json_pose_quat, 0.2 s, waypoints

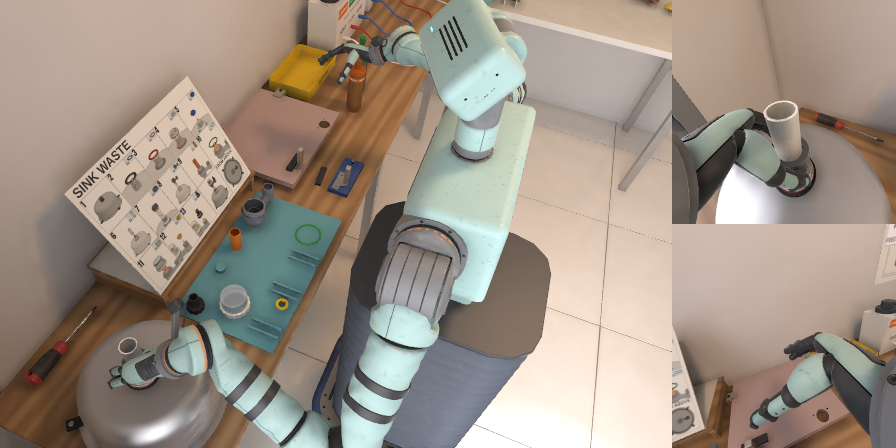R 421 -403 1058, 52 63 -58, 77 -64 0, 81, tips 13 -10 103, 18 89 104, 3 90 105. L 464 423 925, 49 -30 -82, -52 -86 1, 57, tips 13 -4 105, 20 -74 106, 5 -74 105. Base. Camera 30 681 1839, 19 -61 -77, -93 -37 6
{"right": {"position": [0.421, -0.403, 1.058], "rotation": [0.195, -0.804, -0.376, -0.417], "gripper": 0.081, "thumb": [0.013, -0.010, 0.103], "index": [0.018, 0.089, 0.104], "middle": [0.003, 0.090, 0.105]}, "left": {"position": [0.464, 0.423, 0.925], "rotation": [0.086, 0.919, -0.254, 0.289], "gripper": 0.057, "thumb": [0.013, -0.004, 0.105], "index": [0.020, -0.074, 0.106], "middle": [0.005, -0.074, 0.105]}, "base": [0.000, 0.000, 0.000]}

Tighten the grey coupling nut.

{"right": {"rotation": [0.198, -0.803, -0.374, -0.420]}, "left": {"position": [0.466, 0.423, 0.926], "rotation": [0.009, 0.954, -0.027, 0.299], "gripper": 0.058, "thumb": [0.013, -0.003, 0.105], "index": [0.020, -0.073, 0.106]}, "base": [0.000, 0.000, 0.001]}
